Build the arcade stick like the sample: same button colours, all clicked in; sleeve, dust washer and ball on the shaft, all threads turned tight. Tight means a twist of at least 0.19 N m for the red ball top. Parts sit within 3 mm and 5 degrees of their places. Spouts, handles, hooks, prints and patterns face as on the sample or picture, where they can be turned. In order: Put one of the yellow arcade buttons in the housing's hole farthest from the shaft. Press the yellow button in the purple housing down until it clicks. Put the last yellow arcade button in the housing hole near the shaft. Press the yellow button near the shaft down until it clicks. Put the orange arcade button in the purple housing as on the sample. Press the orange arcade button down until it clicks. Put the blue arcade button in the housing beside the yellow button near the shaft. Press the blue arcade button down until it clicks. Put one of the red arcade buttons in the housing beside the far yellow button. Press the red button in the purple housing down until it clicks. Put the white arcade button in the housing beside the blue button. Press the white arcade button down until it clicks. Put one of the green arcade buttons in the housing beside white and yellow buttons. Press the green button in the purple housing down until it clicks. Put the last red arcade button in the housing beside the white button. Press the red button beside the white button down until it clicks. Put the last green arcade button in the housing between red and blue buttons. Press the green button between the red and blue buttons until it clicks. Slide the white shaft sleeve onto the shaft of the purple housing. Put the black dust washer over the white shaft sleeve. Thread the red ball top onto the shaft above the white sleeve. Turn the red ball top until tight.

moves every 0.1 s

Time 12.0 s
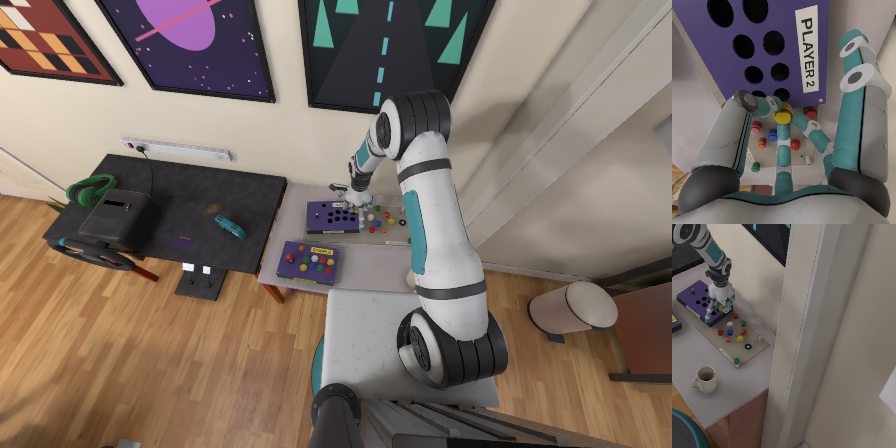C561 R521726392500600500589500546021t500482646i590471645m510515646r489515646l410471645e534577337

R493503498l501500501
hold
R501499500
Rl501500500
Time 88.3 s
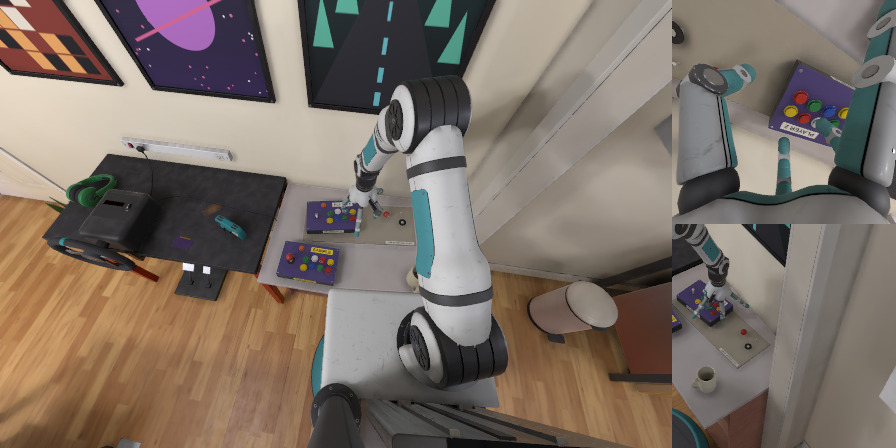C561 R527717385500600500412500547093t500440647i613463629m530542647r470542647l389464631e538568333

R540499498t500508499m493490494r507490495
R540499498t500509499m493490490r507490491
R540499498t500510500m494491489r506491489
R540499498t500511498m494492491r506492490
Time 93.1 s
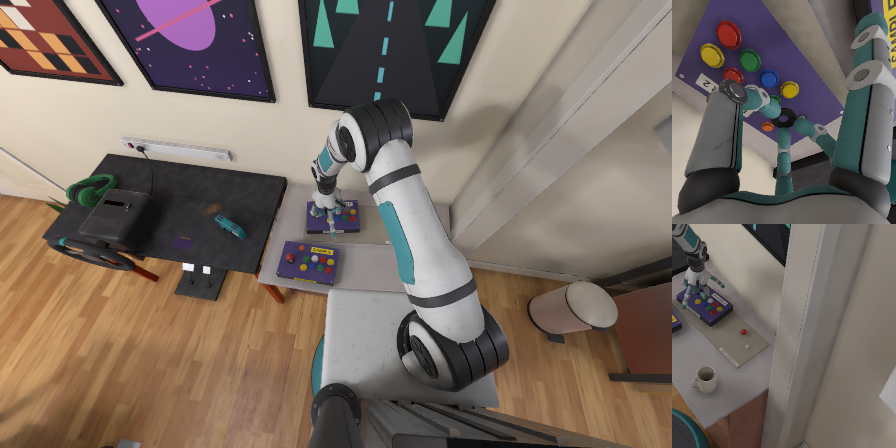C561 R491723386501600499400501508023t500480632i601467639m512516632r489516632l400468639e517578332

R470502500500497501500
R485503500
R495502499
hold
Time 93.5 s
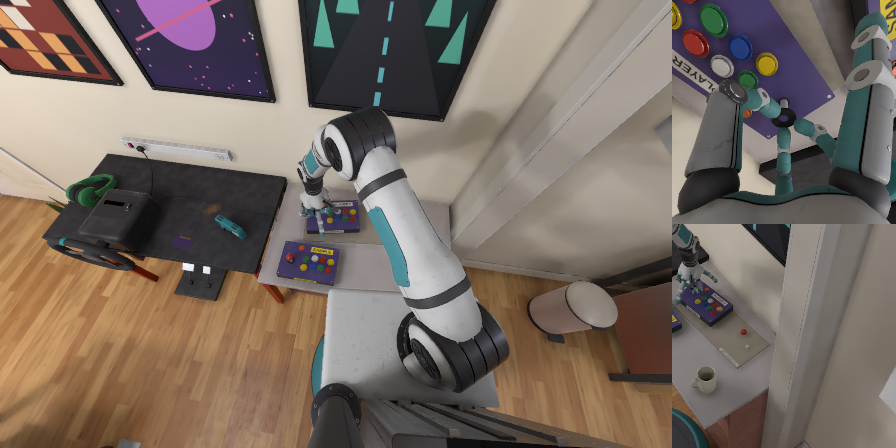C561 R482724386500600499400500505023t500480632i601467639m512516633r488516632l400468639e513581331

hold
R501499500
R501500500
R501502499
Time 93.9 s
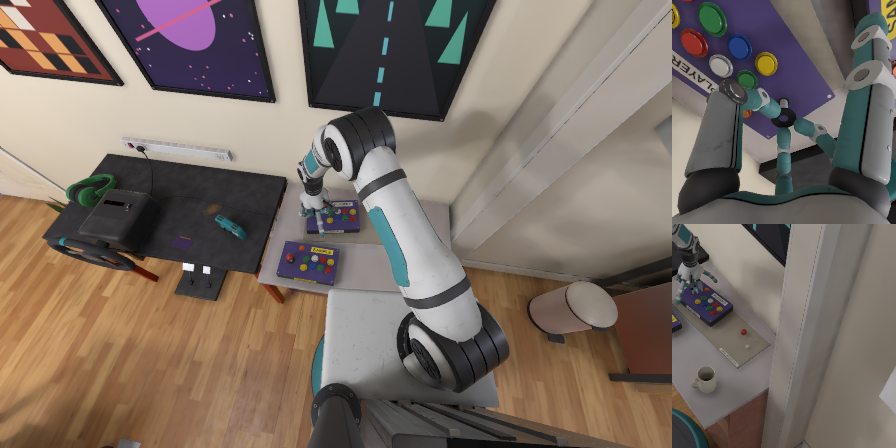C561 R482725386500600499400500505023t500480632i601467639m512516633r488515632l400468639e513581331

R502505499
R502506499
R501505499t500502499r501497498
R500504499t500501500m499500500r500499499
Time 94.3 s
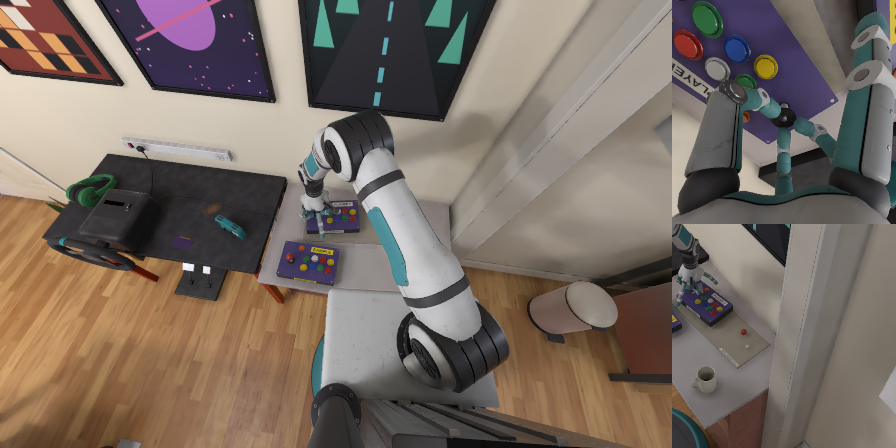C561 R482727386500600499400500505023t500480632i601467639m512516633r488515632l400468639e512583332

R501504499t500499500m500501500r500501500
R501503499m501501500
R501502499t500498500m501501500r499501500
R501502499t500497500i503499498m502502500r498502500l497499498
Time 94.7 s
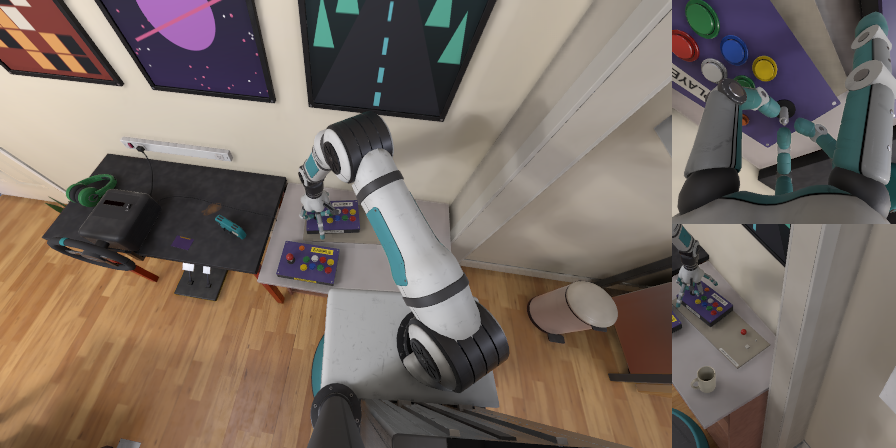C561 R482729386500600499400500505026t500478633i601467639m513517633r488516632l400468639e512585332

Rt500495500i507498495m503505500r497505501l492497494
Ri508497493l490496493
Ri507498494r498503501l491497493
Rl494498495
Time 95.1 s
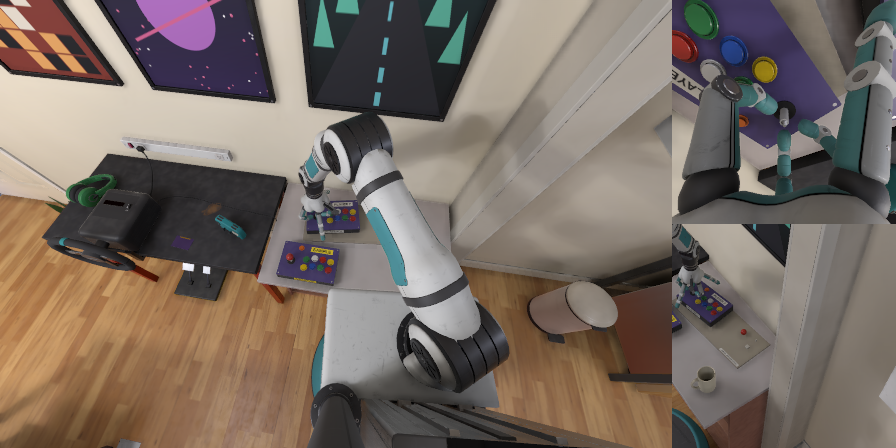C561 R482729386500600499400500505035t500474632i608465634m515521633r485521633l390464632e512585333

Ri506498494r499501500
R500497499t500499500i504499496l498499498
R500491499t500495500i504499496m503503500r497504500
R501484499t500492503m505506503r495507503
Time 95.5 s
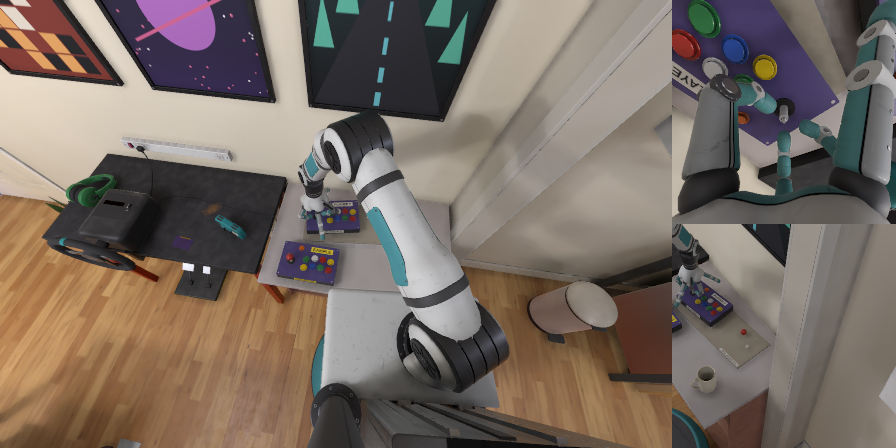C561 R482727386500600499400500505041t500471633i609465633m517523633r483523633l388464630e512584332

R501480499t500490507m506509507r494509507
R501480499t500493506
R501487499r497504504
hold
